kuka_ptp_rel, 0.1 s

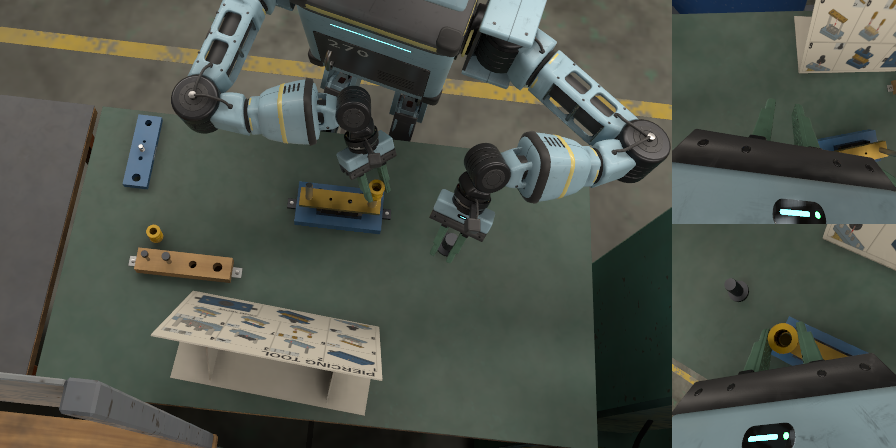R joints 96 9 -86 122 -130 81 60, 356 111 1005, 35 45 -82, 78 -62 0, 34. L joints 105 70 -80 134 -116 78 61, 460 280 1066, 57 -6 -82, -9 -100 0, 25. Torso joints 467. Base. Camera 946 157 2349, -34 -7 -94, -35 94 5

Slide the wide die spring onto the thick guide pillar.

R: PTP_REL {A1 -0.98, A2 0.34, A3 -0.93, A4 -0.07, A5 -1.35, A6 -0.64, A7 -0.09}
R: GRIP(0.0)
